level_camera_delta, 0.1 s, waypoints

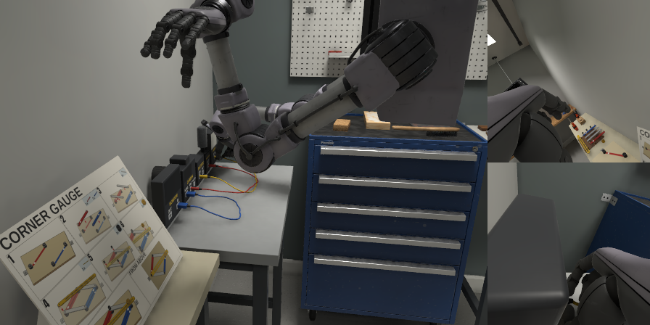R -89 528 1580, -30 94 17, 59 5 80, 3, tips 16 34 108, 22 59 109, 5 43 73, -11 39 64, -27 37 58. L -125 74 717, -28 85 -45, 33 52 79, 96, tips 15 12 123, 26 -105 124, 5 -106 125, -16 -106 122, -40 -102 103. Base. Camera 571, 0 32 95, 100 0 0

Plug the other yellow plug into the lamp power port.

R500500501500499500504t500498500i501502500m500500501r500501501l500500500 L500501501500501500500 B500500500
